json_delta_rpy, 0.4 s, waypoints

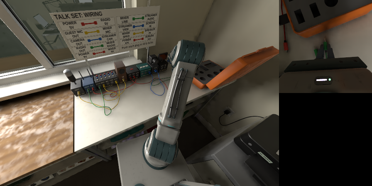R 507 -424 17, -9 -49 -87, -98 19 0, 11. Base. Camera -2 125 548, 62 -21 -75, -32 -95 0

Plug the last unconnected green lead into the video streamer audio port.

{"arm": {"position": {"x": 0.3, "y": 0.2, "z": 18.1}, "rotation": {"roll": -0.5, "pitch": 0.2, "yaw": 0.0}, "grip": 0.00}, "base": {"forward": -0.2, "left": 0.0, "turn_left": 0.0}}
